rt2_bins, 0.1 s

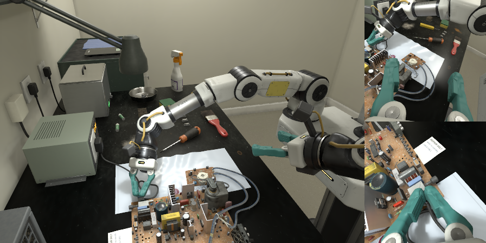R 675 12 42, 26 73 -63, 94 -34 -1, 0. L 383 132 238, 37 -86 -36, -92 -40 1, 72. Camera 657 519 543, -18 -85 -49, -98 21 -2

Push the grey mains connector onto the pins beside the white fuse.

0 128 128 127 128 128 128 255 128 128 128 128 128 128 0
